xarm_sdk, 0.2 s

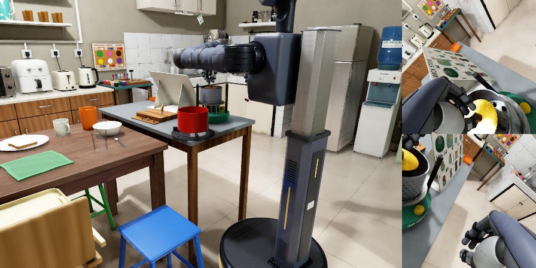R 500 -291 1023, 0 0 -100, 100 7 0, 6, tips 15 36 124, 21 58 126, 4 58 125, -12 58 122, -27 60 109. L 581 -56 1047, 0 0 -100, -100 8 0, 7, tips 15 -36 124, 21 -58 125, 4 -58 125, -12 -59 122, -27 -60 109. Base. Camera -681 945 1248, 77 -56 -32, -59 -81 0
right.set_servo_cartesian([500.1, -290.8, 1023.5, -179.9, 0.1, 93.8])
right.set_gripper_position(56)
right.move_thumb(15.4, 36.4, 124.0)
right.move_index(20.9, 57.5, 125.8)
right.move_middle(3.8, 57.9, 125.3)
right.move_ring(-12.5, 58.2, 121.9)
right.move_little(-27.5, 60.4, 108.9)
left.set_servo_cartesian([581.0, -56.5, 1047.5, 179.9, 0.0, -94.7])
left.set_gripper_position(65)
left.move_thumb(15.1, -35.8, 124.4)
left.move_index(21.2, -58.2, 125.1)
left.move_middle(3.9, -58.1, 125.0)
left.move_ring(-12.4, -58.6, 121.6)
left.move_little(-27.4, -60.2, 108.9)
base.move(0.0, 0.0, 0.0)

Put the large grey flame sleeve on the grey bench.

right.set_servo_cartesian([499.9, -290.5, 1023.7, -179.9, 0.1, 93.8])
right.set_gripper_position(57)
right.move_thumb(15.4, 36.2, 124.0)
right.move_index(20.8, 57.4, 125.8)
right.move_middle(3.8, 57.8, 125.3)
right.move_ring(-12.5, 59.0, 121.9)
right.move_little(-27.4, 60.3, 108.9)
left.set_servo_cartesian([580.8, -56.2, 1047.6, 179.9, 0.0, -94.7])
left.set_gripper_position(415)
left.move_thumb(14.1, -4.8, 126.4)
left.move_index(22.2, -94.2, 125.1)
left.move_middle(2.9, -82.1, 127.0)
left.move_ring(-13.4, -71.6, 123.6)
left.move_little(-28.4, -65.2, 109.9)
